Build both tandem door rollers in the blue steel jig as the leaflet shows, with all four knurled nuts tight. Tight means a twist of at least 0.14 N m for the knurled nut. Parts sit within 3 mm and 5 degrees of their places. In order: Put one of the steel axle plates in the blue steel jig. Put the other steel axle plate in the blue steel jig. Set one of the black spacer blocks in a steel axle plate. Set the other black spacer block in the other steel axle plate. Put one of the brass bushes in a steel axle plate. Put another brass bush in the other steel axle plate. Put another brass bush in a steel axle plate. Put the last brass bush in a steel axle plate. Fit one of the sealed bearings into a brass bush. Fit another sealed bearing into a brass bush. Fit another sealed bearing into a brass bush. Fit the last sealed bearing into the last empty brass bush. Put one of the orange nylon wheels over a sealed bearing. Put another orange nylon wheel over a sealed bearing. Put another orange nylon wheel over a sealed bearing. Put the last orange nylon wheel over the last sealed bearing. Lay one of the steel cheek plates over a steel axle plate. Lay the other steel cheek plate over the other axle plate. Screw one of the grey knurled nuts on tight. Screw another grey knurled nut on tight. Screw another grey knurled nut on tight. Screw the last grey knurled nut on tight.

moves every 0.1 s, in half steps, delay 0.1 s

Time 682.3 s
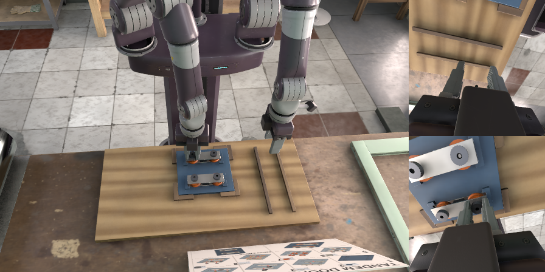C551 R498710397500600500401500510020e484588417 L556692394500600500489500599045e552573428

R500500502500618500500
R500498502500490500500
hold
hold
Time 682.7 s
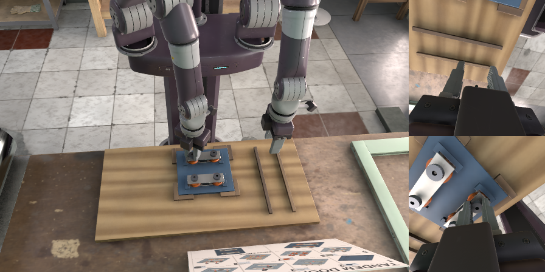C551 R498710397500600500408500540021e484588417 L556692394500600500489500599045e552573428

hold
hold
R498498501500534500500
R498498501500568500500
R498498501500572500500
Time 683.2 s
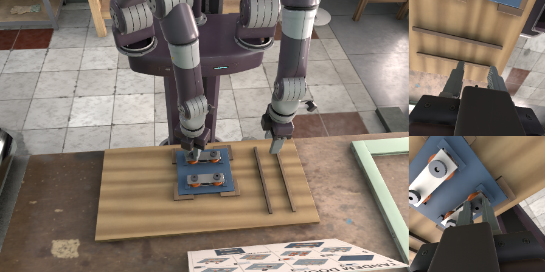C551 R498710397500600500412500547020e484588417 L556692394500600500489500599045e552573428

R498498501500560500500
R498498501500546500500
R498498501500534500500
R500498502500524500500
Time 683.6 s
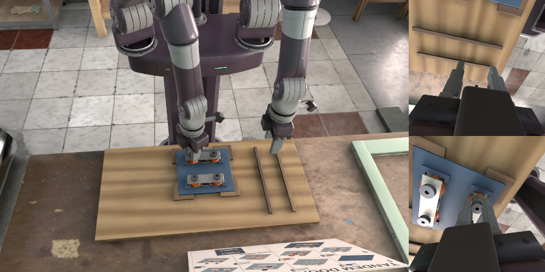C551 R498710397500600500441500581021e484588417 L556692394500600500489500599045e552573428

R499498504500516500500
hold
hold
R498498501500502500510
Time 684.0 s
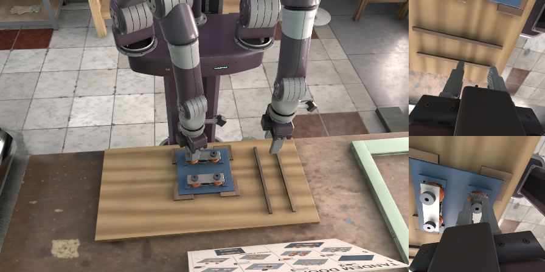C551 R498710397500600500451500587020e484588417 L556692394500600500489500599045e552573428

hold
hold
R500498502
R500494502
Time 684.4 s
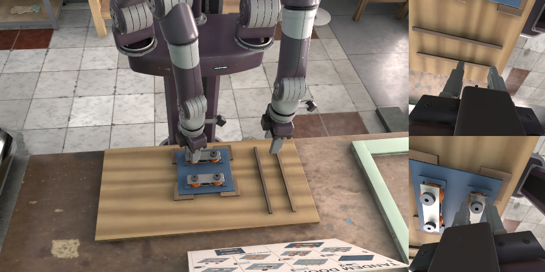C551 R498710397500600500452500588030e484588417 L556692394500600500489500599045e552573428

R494474501
R482454496500502500500
R449450488500514500500
R417456479500528500515
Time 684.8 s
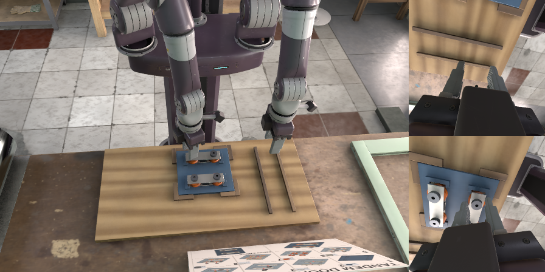C551 R495704396500600500454500589030e482584419 L556692394500600500489500599045e552573428

R400462473500536500500
R396464472500540502500
R396466472500540502500
R400468473500538502500
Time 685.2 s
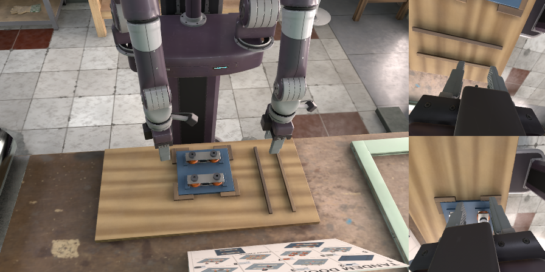C551 R474696390501600500480500598045e467577419 L556692394500600500489500599045e552573428

R417472479500532502500
R438478486500524502500
R467490492501512502500
R488496497501504502500
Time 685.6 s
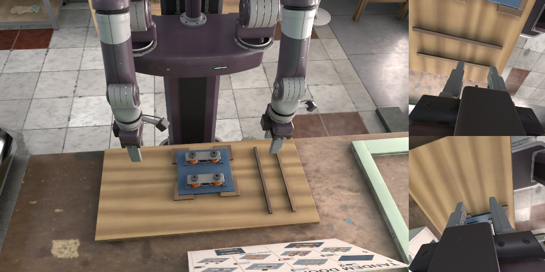C551 R458691386501600500500500600045e455573420 L556691394500600500489500599045e552573428

hold
hold
hold
hold
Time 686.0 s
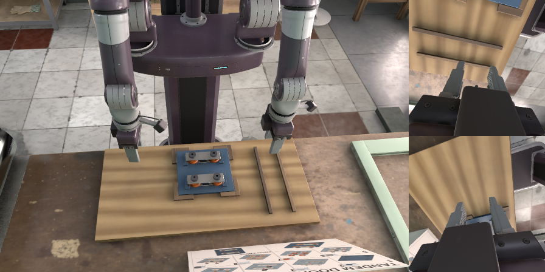C551 R457690385500600500501500600045e455573420 L556692394500600500489500599045e552573428

hold
hold
hold
hold
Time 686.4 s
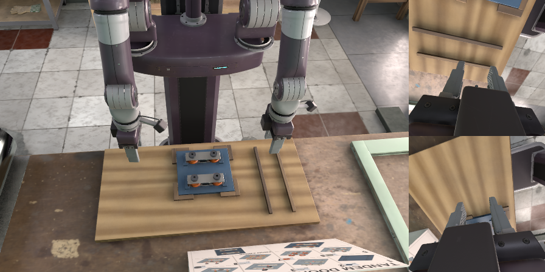C551 R457690385500600500501500600045e455573420 L556692394500600500489500599045e552573428

hold
hold
hold
hold
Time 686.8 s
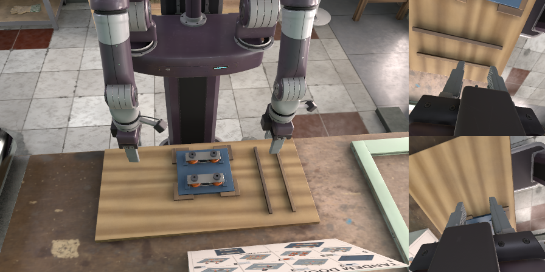C551 R457690385500600500501500600045e455573420 L556692394500600500489500599045e552573428

done
